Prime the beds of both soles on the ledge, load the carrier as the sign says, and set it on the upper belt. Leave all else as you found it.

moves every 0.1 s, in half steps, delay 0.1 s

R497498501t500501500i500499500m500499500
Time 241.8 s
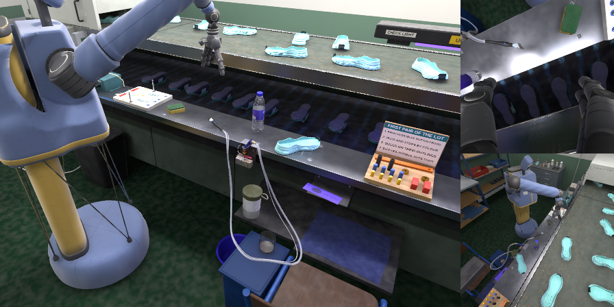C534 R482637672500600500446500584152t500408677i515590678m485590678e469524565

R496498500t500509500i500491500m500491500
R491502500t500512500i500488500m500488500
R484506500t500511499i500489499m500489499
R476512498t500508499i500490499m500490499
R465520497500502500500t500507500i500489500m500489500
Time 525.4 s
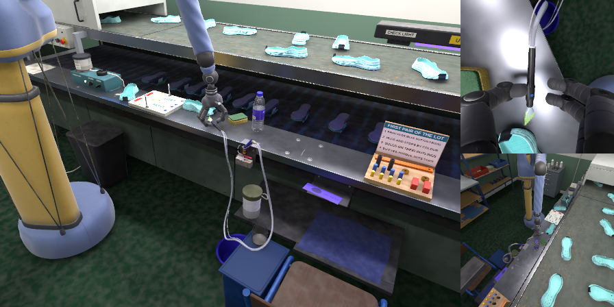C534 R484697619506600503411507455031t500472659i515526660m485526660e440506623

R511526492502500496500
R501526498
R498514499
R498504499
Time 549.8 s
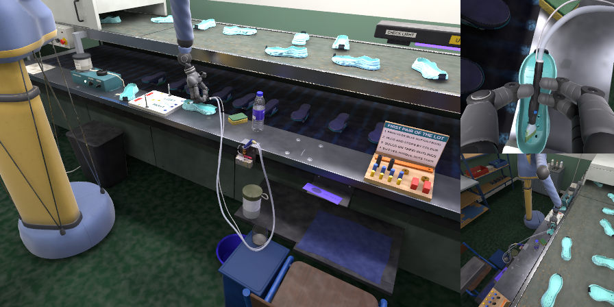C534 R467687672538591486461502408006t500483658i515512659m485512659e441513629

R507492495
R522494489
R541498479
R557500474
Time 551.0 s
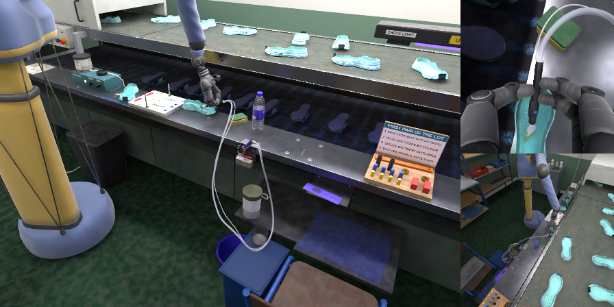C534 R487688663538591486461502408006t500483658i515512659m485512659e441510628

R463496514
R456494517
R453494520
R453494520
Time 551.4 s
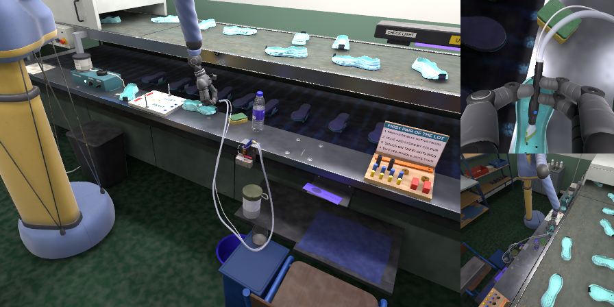C534 R480688666538591486461502408006t500483658i515512659m485512659e441511628

R454492518
R455494516
R460494515
R469496511
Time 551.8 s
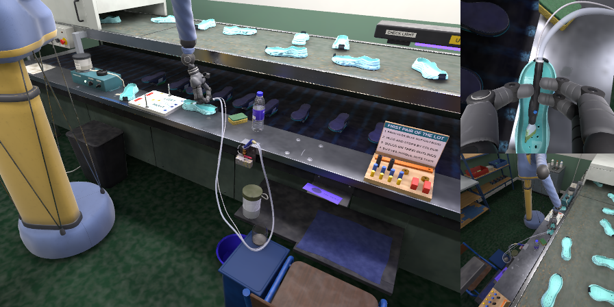C534 R471687670538591486461502408006t500483658i515512659m485512659e441512629

R481496506
hold
R498494499
R501492498
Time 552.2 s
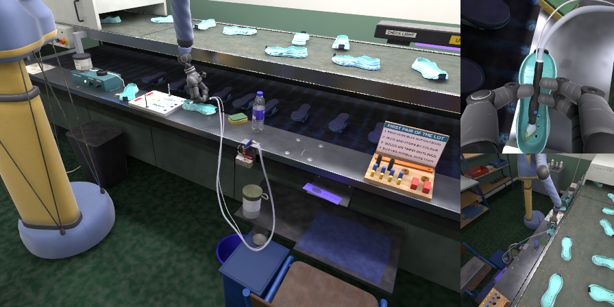C534 R467687672538591486461502408006t500483658i515512659m485512659e441513629

R507492495
R516494491
R522496489
R522498489
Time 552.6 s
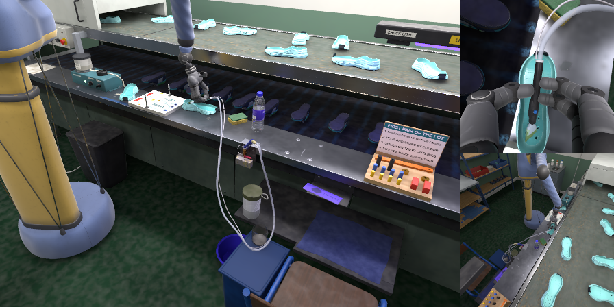C534 R469686671538591486461502408006t500483658i515512659m485512659e441512629

R512500491
R502502496
R487500502
R478498506
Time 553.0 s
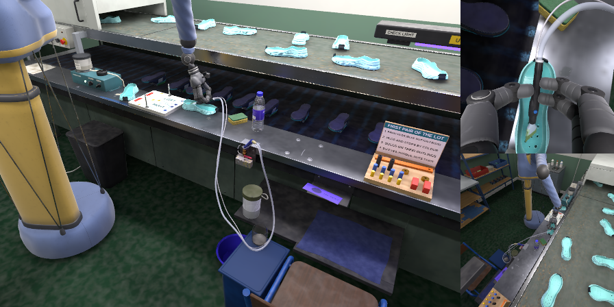C534 R472687670538591486461502408006t500483658i515512659m485512659e441512629

R473496508
R475496509
R483496507
hold
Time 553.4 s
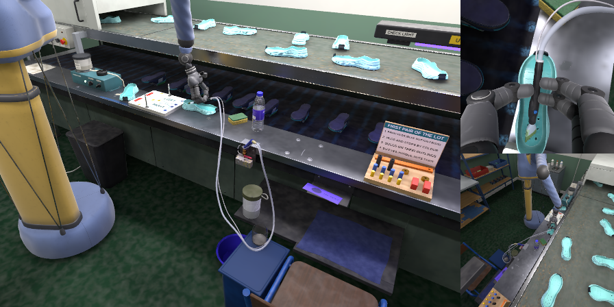C534 R468687672538591486461502408006t500483658i515512659m485512659e441513629

Rt500518487i500486493
hold
hold
hold
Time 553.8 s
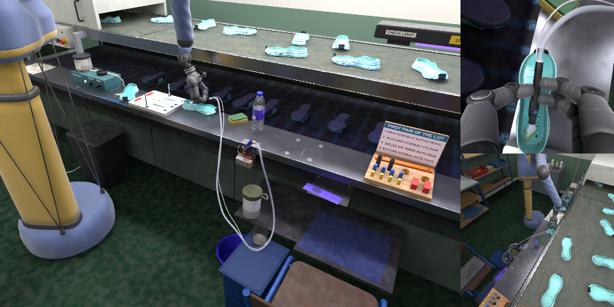C534 R467687672538591486461502408006t500484658i515513659m485512659e441513629

hold
R498494499
R498492499
R498492499
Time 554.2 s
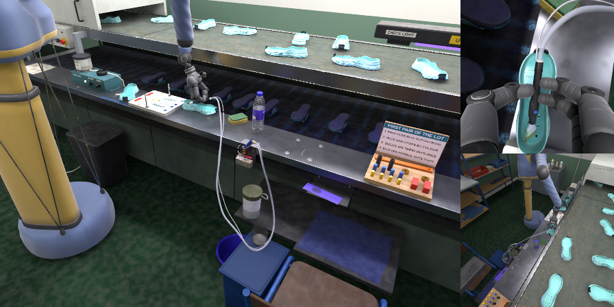C534 R467687672538591486461502408006t500484658i515513659m485512659e441513629

hold
hold
hold
R499486497
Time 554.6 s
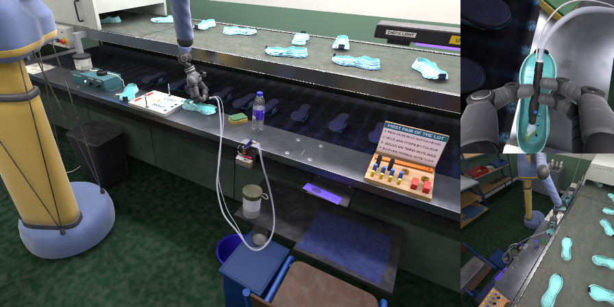C534 R467686672538591486461502408006t500484658i515513659m485512659e441512629

R498474495
R494458481504502497500
R490452463509504496500e498446483
R488466443513508493500
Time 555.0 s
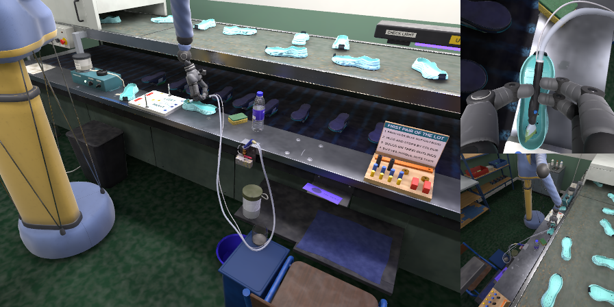C534 R467682671539591486461503408006t500484658i515513659m485512659e441507628

R486486433516510491500
R485498435515508492500
R489498449515506494500
R494496465509504496500
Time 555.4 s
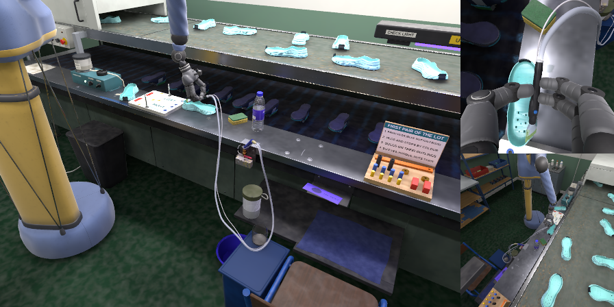C534 R464678659543590493456515412006t500484658i515513659m485512659e440497625

R495496477506502497500
hold
hold
hold
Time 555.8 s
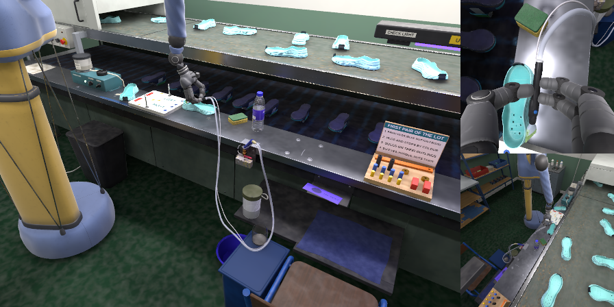C534 R464678654546589497454520413006t500484658i515513659m485512659e440494625

hold
hold
hold
R505500487501504503500
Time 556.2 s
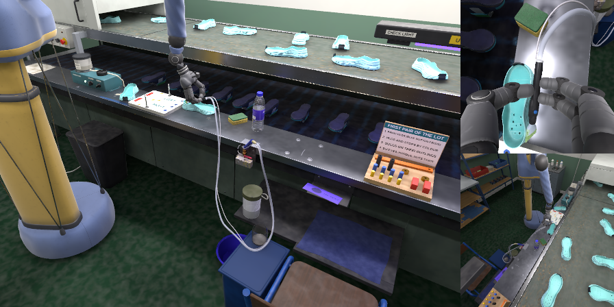C534 R464678654545589497454520413006t500484658i515513659m485512659e440494624

R514504474502510508500
R532508454503518515500
R546512436505524521500
R556514421506528526500
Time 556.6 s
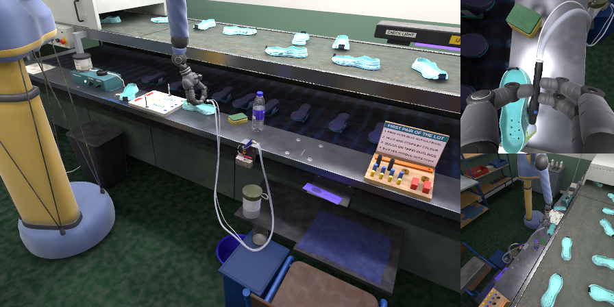C534 R467680649540592495447519417006t500484658i515513659m485512659e439493624

R559516416508530527500
R559516416508532527500
R556518417505530528500
R555524420506528526500
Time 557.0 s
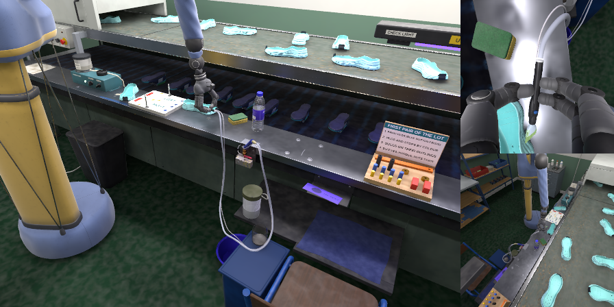C534 R479684632520598493427511432006t500484658i515513659m485512659e439492624

R548532428505526523500
R527546453503518515500
R512556477
R500554496500502500500
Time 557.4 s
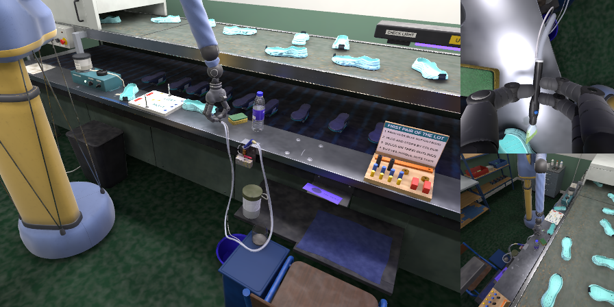C534 R488692618502600495415499447006t500484658i515513660m485512660e440503624

R496542498
R496526500
R498514499
hold
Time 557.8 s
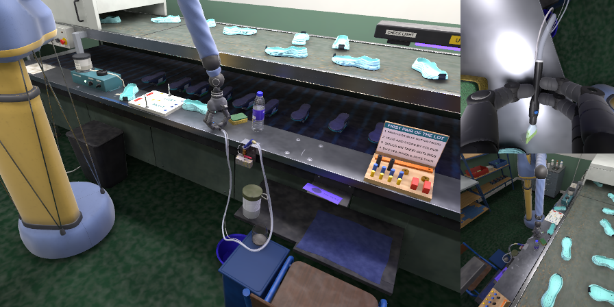C534 R489702617502600495415499448006t500484658i515513660m485512660e441513625

hold
hold
hold
Rt500512493i500490495m500491495
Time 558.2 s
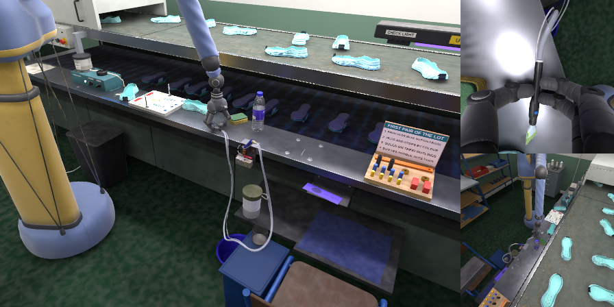C534 R489703617502600495415499448006t500484658i515513660m485512660e441514625

Rt500503498i500497499m500497499
Rt500499500i500501500m500501500
Rt500498500i500502500m500502500
Rt500497500i500503500m500503500
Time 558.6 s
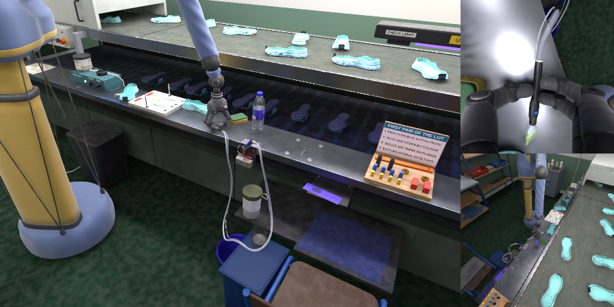C534 R489703617502600495415499448008t500482658i515513660m485513660e441514625

R497500501t500495500i500506500m500506500
Rt500488500i500514500m500514500
Rt500491500i500511499m500511500
Rt500493502i500506500m500510501
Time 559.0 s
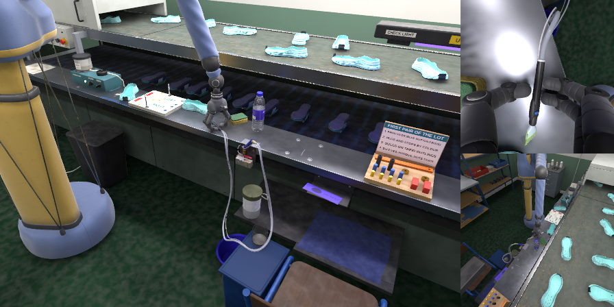C534 R489703617502600495415499448021t500476658i515520660m485519659e441514625

hold
Rt500498501m500504501
hold
R498496499
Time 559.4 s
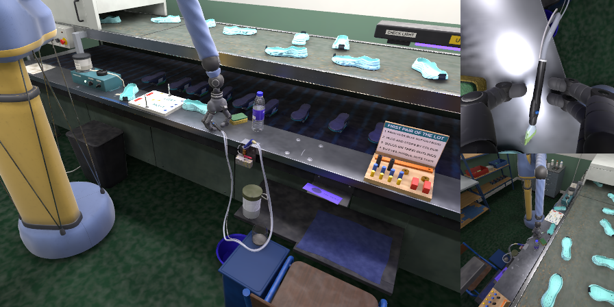C534 R489703617502600495415499448035t500470659i515527660m485528660e441514625

R496484498t500500501m500501501
R496468498t500501500m500499501
R498446499t500502500m500498500
R500434500t500502499m500497499
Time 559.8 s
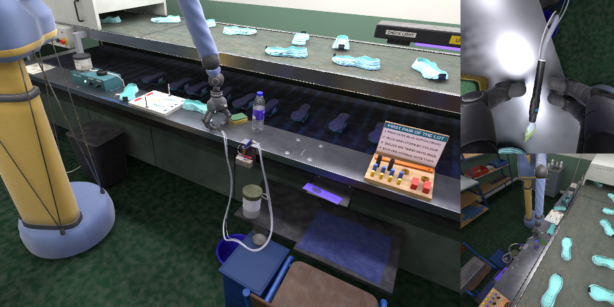C534 R488700617502600495415499448036t500470659i515527660m485529661e441511625

R500436500
R498448499
R498464499e499488493
R498480499e499498490
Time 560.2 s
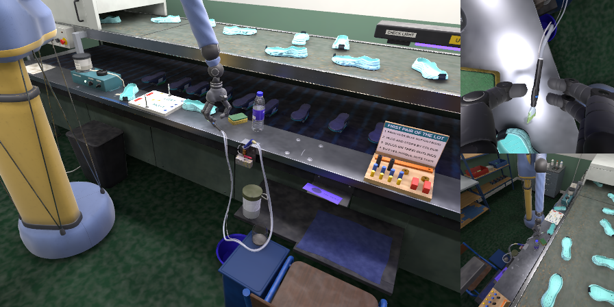C534 R489688617503600495415500448033t500472658i515527660m485527660e440499624

R500490500e501512494
Re501512503
hold
hold
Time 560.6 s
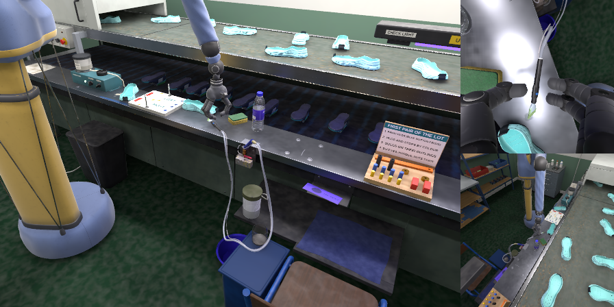C534 R489686617502600495415499447033t500472658i515527660m485527660e440497623

Rt500500501i500501501m500501501
Rt500491509i500509508m500510509
Rt500469520i500532519m500532519
Rt500452518i500548518m500548518
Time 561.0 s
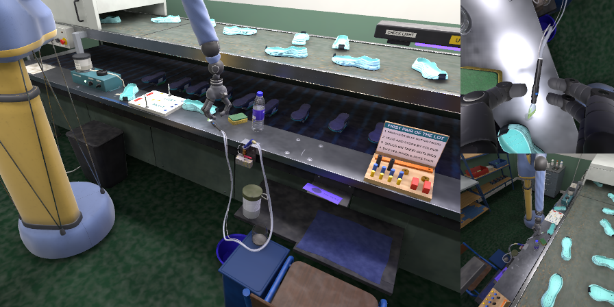C534 R489685617502600495415499448037t500470661i515529663m485529663e440497623

Rt500452508i500551508m500550508
Rt500470500
Rt500483497i500516497m500516497
Rt500492498
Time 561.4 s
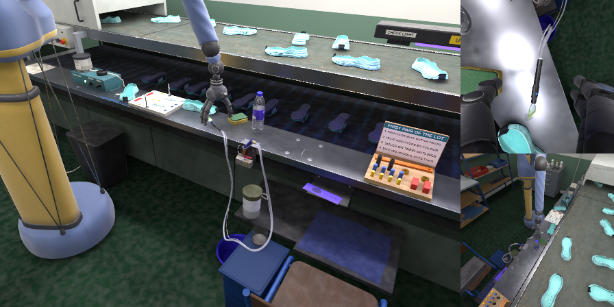C534 R489686617502600495415499448147t500416679i515585680m485585680e440497623

hold
Rm500501500
R498496499i500501500
R499494502
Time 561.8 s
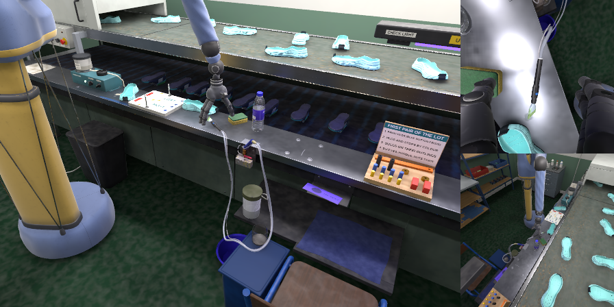C534 R489685617502600495415499448152t500408677i515590678m485590678e440497623

R502492505
R503490506501500498500
R504488509
R505486512
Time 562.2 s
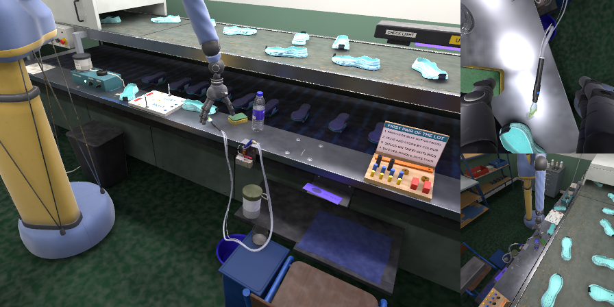C534 R489685618503600495415500448152t500408677i515591678m485591678e440496623

R504484514499498497500e501510489
R508482515
R508478518
R509476516501500498500
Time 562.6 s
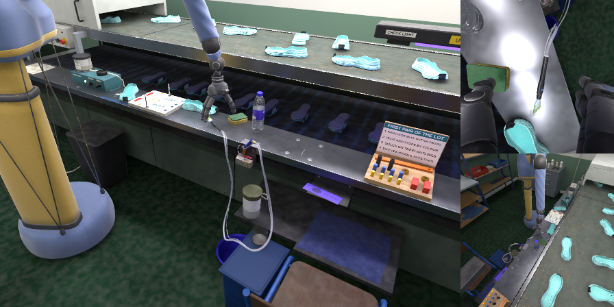C534 R491682621504600495415501447152t500408677i515591678m485591678e439494621

R510474519e499502488
R511472522499500497500e499500486
R513470523499498497500e499502488
R511468522499498497500e499498490
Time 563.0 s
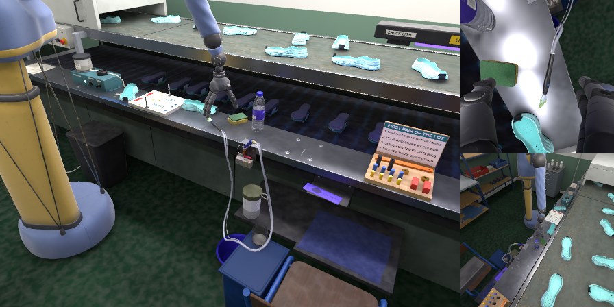C534 R494677625505600495415502447152t500408677i515591678m485591678e439491619

R512466520502500496500e498496487
R512464520e497496485
R510464519501500498500e498500483
R510460519499500497500e497498480
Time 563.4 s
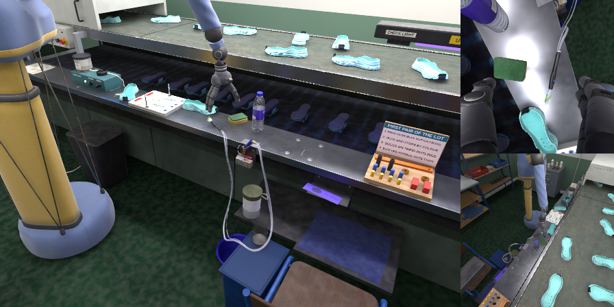C534 R496671630507600496416504446152t500408677i515591678m485591678e437487615

R509458516e497498480
R507460517501500498500e497500480
R508460515e496500478
R507458513501500498500e495500475
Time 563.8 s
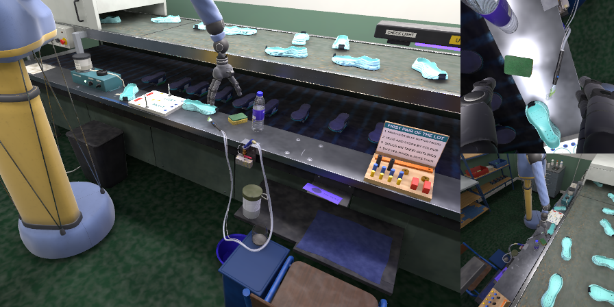C534 R499663634509600496416505446152t500408677i515591678m485591678e436483609

R505458512e495502475
R502458508e495502475
R503458506e495504472
R500460504e496510470
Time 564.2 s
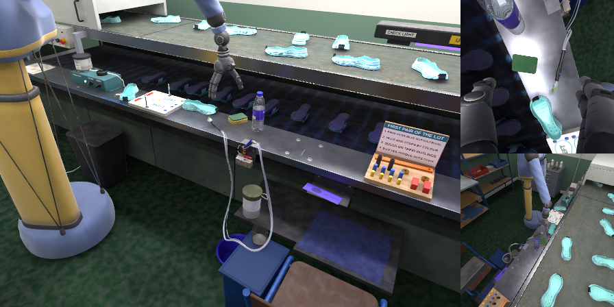C534 R500655636510599496416506447152t500408677i515591678m485591678e434480602

R498462504e495508472
R496462503e495508472
R496464500e495512472
R495464497502502501500e494514469
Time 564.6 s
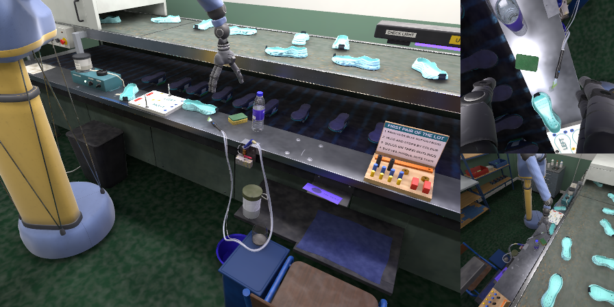C534 R500647637509599496416506447152t500408677i515591678m485591678e432479594

R493468496e495514472
R491468495501500503500e495514475
R488472496500500504500e495518475
R487474495e495522475
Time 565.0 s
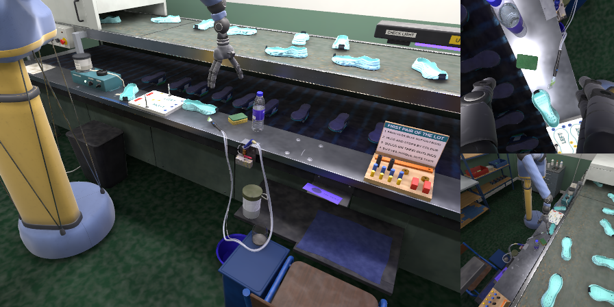C534 R499640636509600497415506447152t500408677i515591678m485591678e429480586

R488476493501500503500e495522475
R486476492503500504500e495522475
R486478492e497522480
R486480492501500503500e498522483
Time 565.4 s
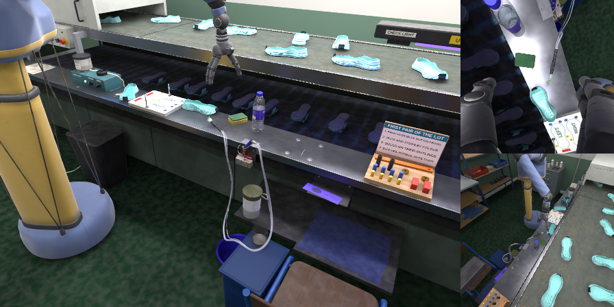C534 R497636635506600498415504447152t500408677i515591678m485591678e426482578

R486484492500500504500e499522486
R485486494e499524486
R487486495501500503500e499524488
R487486495501500503500e498520487
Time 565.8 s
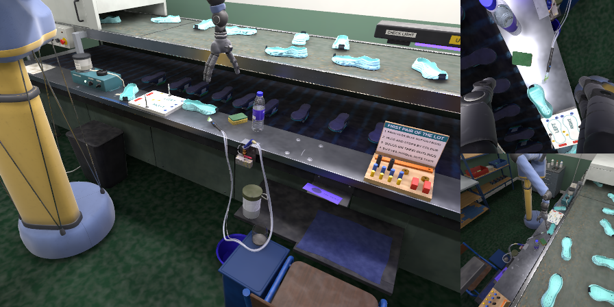C534 R494633633504600498415502447152t500408677i515591678m485591678e424485571

R487488495501500503500e501520494
R488490496501500503500e502520496
R488492496501500503500e503518499
R490492497501500503500e503518499
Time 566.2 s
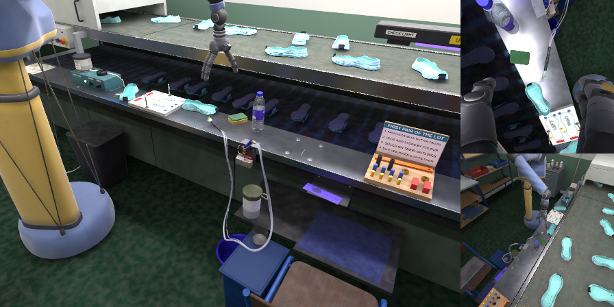C534 R492631632502600499415501447152t500408677i515591678m485591678e422487567

R492492498e505518503
R492494498
R494496499502500501500
R496496500
